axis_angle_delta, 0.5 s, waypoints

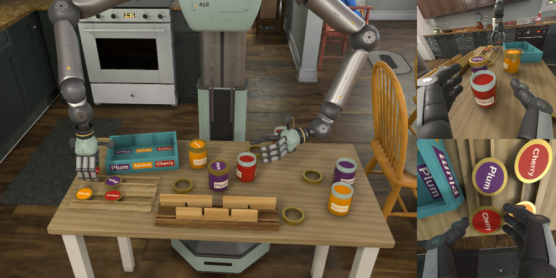R 483 -434 857, 4 1 -100, 100 3 4, 62, tips 0 -40 145, 23 39 147, 0 39 147, -23 38 147. L 394 157 918, 33 -93 -16, -94 -30 -18, 90, tips 0 55 145, 23 -54 147, 0 -53 147, -23 -53 147. Base. Camera 1536 79 1703, -83 -8 -55, -8 100 -2

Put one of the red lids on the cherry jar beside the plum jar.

right position: -0.1 0.1 -0.1; rotation: 0.45 -0.26 0.86 0.6; gripper: 6.0; thumb: 0.0 0.1 0.0; index: 0.0 0.0 0.0; middle: 0.0 -0.1 0.0; ring: 0.0 0.0 0.0
left position: 0.1 1.1 -6.6; rotation: -0.66 0.74 0.15 12.1; gripper: 9.1; thumb: 0.0 0.0 0.0; index: 0.0 0.0 0.0; middle: 0.0 0.0 0.0; ring: 0.0 0.0 0.0
base: 0.0 0.0 0.0
